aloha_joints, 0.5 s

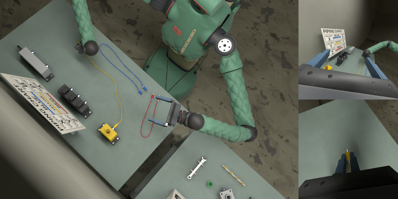R joints 116 67 -126 126 -106 113 155, 580 -488 41, -12 -66 -75, -98 18 0, 13. L joints 58 56 -30 122 -71 42 -17, 695 169 381, 36 -93 -7, -93 -36 -3, 110. Torso joints 579. Camera 1049 239 1634, -28 -9 -95, -62 77 11
[1.007, 0.974, -0.527, 2.121, -1.237, 0.727, -0.296, 1.00, 2.023, 1.167, -2.202, 2.200, -1.855, 1.966, 2.710, 0.12, 0.579]

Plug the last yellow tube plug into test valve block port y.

[1.009, 0.974, -0.527, 2.121, -1.237, 0.728, -0.295, 1.00, 2.086, 1.072, -2.175, 2.258, -1.982, 1.849, 2.378, 0.00, 0.578]
